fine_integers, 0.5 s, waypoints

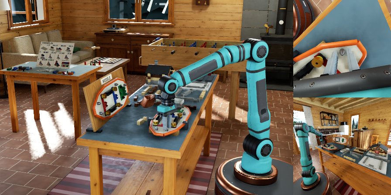R 656 189 62, 0 0 -100, 75 66 0, 24. Base. Camera 965 1904 735, -11 -95 -28, -99 12 0
65600,18859,6235,12952,28562,-26,2384,0,0,0

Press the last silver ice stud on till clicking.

65293,18493,7593,12955,28574,-11,2384,-3,-12,-2
